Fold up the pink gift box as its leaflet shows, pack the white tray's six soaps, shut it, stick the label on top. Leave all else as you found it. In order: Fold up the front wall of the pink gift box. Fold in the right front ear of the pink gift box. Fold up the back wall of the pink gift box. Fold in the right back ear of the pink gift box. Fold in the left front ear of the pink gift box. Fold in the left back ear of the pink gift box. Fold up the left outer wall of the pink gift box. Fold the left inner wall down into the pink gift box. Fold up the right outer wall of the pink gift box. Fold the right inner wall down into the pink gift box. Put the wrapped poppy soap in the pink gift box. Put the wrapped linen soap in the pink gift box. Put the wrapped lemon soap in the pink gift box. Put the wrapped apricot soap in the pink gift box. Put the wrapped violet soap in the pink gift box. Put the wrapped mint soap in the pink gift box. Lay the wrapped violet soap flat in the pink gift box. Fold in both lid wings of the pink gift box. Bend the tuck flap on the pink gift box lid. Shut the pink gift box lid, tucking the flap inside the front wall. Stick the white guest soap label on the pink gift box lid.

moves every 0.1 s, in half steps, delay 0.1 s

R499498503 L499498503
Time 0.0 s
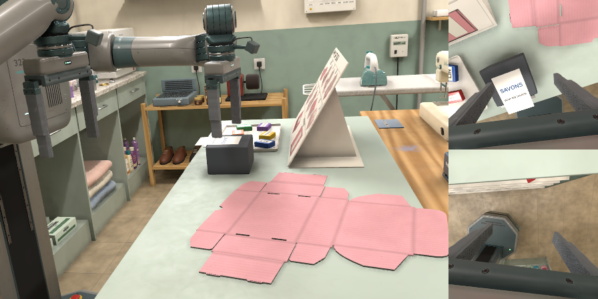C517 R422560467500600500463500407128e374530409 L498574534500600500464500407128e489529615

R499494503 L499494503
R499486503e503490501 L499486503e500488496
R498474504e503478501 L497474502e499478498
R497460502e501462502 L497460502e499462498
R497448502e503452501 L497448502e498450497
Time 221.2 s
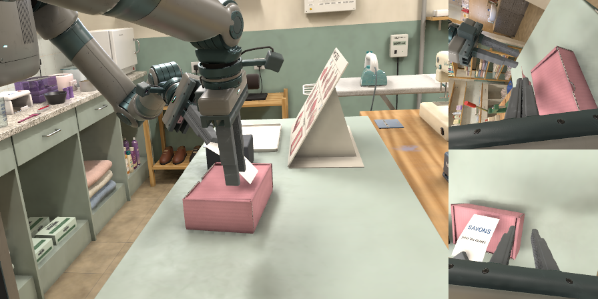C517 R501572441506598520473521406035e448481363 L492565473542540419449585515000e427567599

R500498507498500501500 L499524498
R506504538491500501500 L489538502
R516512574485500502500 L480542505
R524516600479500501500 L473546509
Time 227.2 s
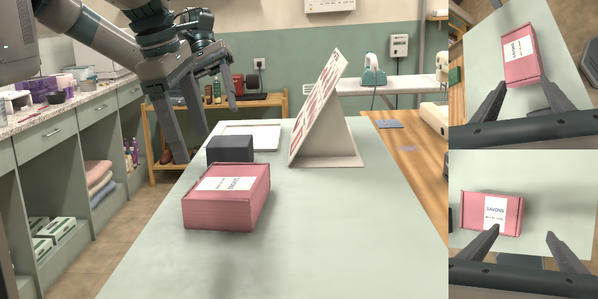C517 R483557442521597513473518405100e443472359 L495558515515580441410536526083e443541619

R495488475 L514482527
hold
hold
hold
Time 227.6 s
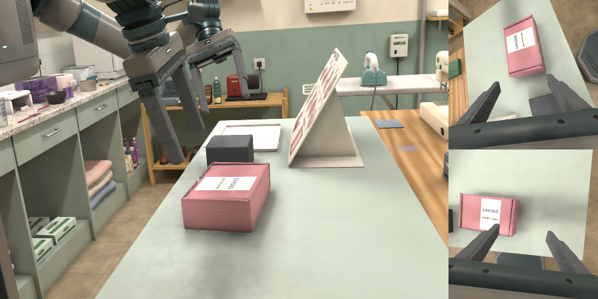C517 R483555437522596515473521406100e432472352 L499555521515581444410534526099e445535623

hold
hold
R496498500 L495498499
R497498502
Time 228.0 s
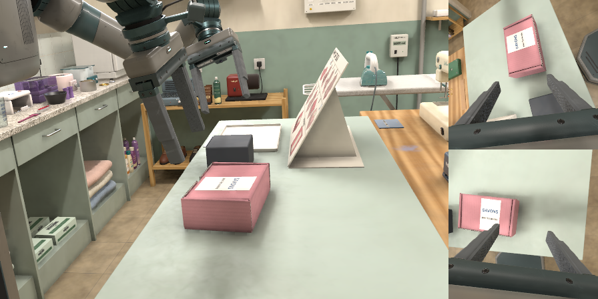C517 R482555437522596515473521406100e433472352 L498555521515581444410534526099e445535623

hold
hold
hold
hold
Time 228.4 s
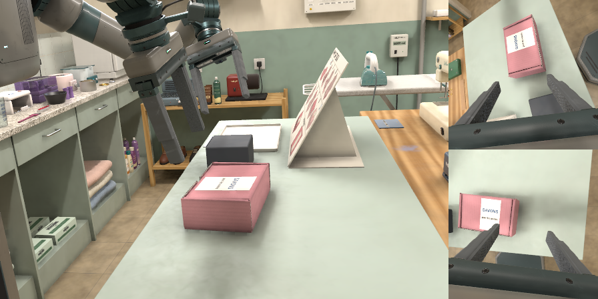C517 R482555437522596515473521406100e433472352 L498555520515581444410534526099e445535623

hold
hold
hold
hold
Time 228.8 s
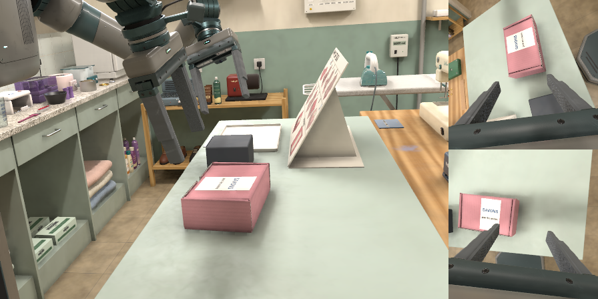C517 R482555437522596515473521406100e433472352 L498555520515581444410534526099e445535623

done
